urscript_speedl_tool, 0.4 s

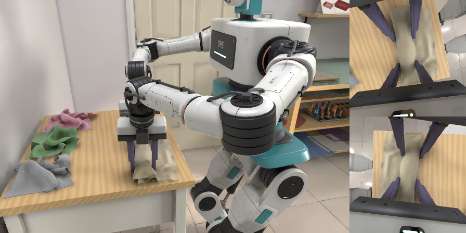R -105 454 739, 6 97 -23, -99 3 -13, 54. L -92 454 640, -4 98 17, 99 2 13, 51. Base. Camera 1270, 0 41 91, 100 0 0

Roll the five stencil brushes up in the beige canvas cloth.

speedl(in_tool([0.001, 0.001, 0.000, 0.00, 0.00, 0.00]), a=5) # right
rq_move(159) # right
speedl(in_tool([0.000, 0.000, 0.000, 0.00, 0.00, 0.00]), a=5) # left
rq_move(164) # left
set_base([0.000, 0.000, 0.000])
